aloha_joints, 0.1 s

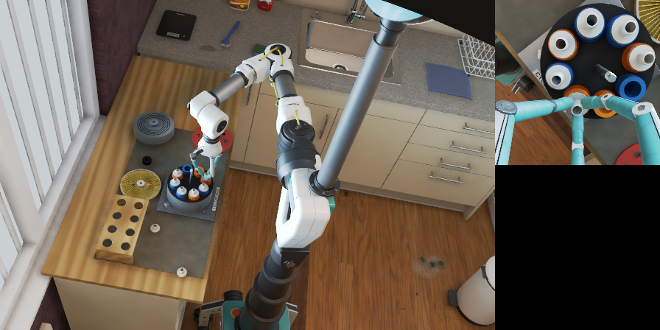R joints 88 91 -97 136 -97 84 -60, 271 -321 127, 0 0 -100, 25 -97 0, 10, tips 0 -12 198, 10 6 198, -9 6 198. Torso joints 480. Base. Camera 388 828 1610, -14 -62 -77, -99 5 14
[1.538, 1.595, -1.701, 2.369, -1.695, 1.458, -1.044, 0.06, 0.000, -0.012, 0.198, 0.010, 0.006, 0.198, -0.009, 0.006, 0.198, 0.480, 0.000, 0.000, 0.000]

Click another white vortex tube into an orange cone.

[1.531, 1.590, -1.707, 2.367, -1.705, 1.449, -1.040, 0.00, 0.000, 0.001, 0.194, -0.008, -0.005, 0.191, 0.009, -0.004, 0.191, 0.481, 0.000, 0.000, 0.000]
